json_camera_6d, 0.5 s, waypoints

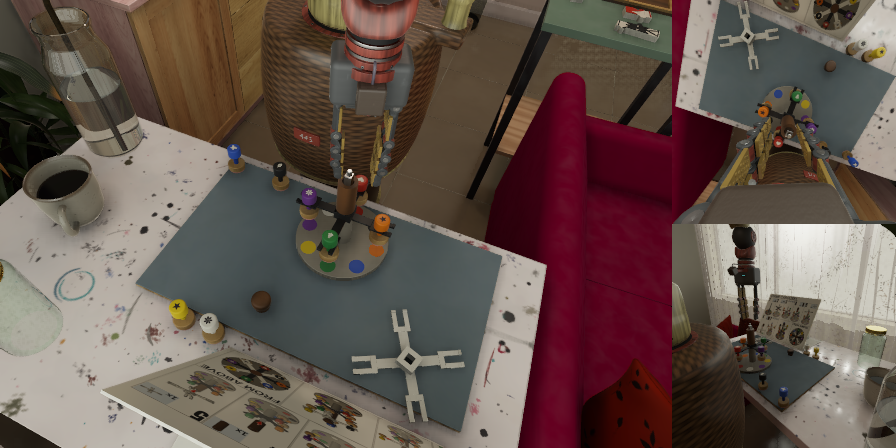R 31 -85 621, -5 59 81, -100 -3 -4, 41. Camera 680, 5 -59 -80
{"arm": {"position": [0.031, -0.085, 0.621], "rotation": [-0.004, 0.807, -0.591, -0.999, -0.035, -0.040], "gripper": 0.041}}

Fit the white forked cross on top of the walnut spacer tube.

{"arm": {"position": [0.090, 0.106, 0.629], "rotation": [-0.531, 0.668, -0.521, -0.846, -0.453, 0.281], "gripper": 0.041}}
